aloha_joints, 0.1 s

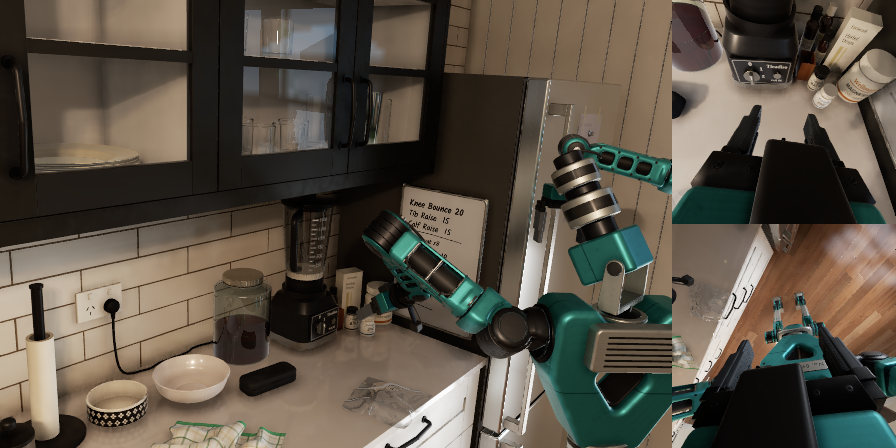R joints 154 8 -101 80 -28 101 -108, 283 21 439, 0 0 -100, 0 -100 0, 94. L joints -37 132 14 117 44 -55 116, 517 410 145, 65 44 -61, 56 -83 0, 62. Torso joints 235. Camera -1004 685 781, 96 -10 -25, -9 -99 6
[-0.651, 2.304, 0.240, 2.045, 0.762, -0.961, 2.032, 0.66, 2.682, 0.137, -1.755, 1.397, -0.485, 1.763, -1.878, 1.00, 0.235]

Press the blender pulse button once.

[-0.630, 2.302, 0.239, 2.067, 0.771, -0.976, 2.032, 0.99, 2.682, 0.138, -1.755, 1.397, -0.485, 1.764, -1.878, 1.00, 0.235]
